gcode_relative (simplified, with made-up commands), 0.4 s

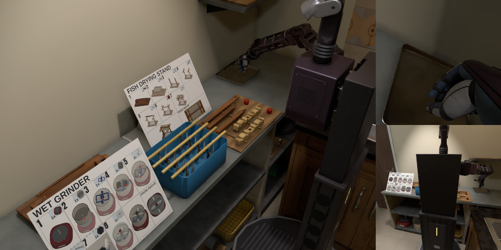R 587 -466 70, 0 0 -100, 90 -43 1, 6, tips 13 29 105, 20 47 106, 5 47 105, -8 33 56, -18 32 50. Base. Camera -299 1182 1079, 48 -64 -60, -79 -61 1

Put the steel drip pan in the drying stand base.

G91 G1 X-0.3 Y-9.9 Z-5.1 A-0.2 B0.4 C-2.0 S2.0
M100 (thumb) -0.9 0.4 -0.2
M100 (index) -0.3 -0.6 -0.1
M100 (middle) 0.0 0.6 0.0
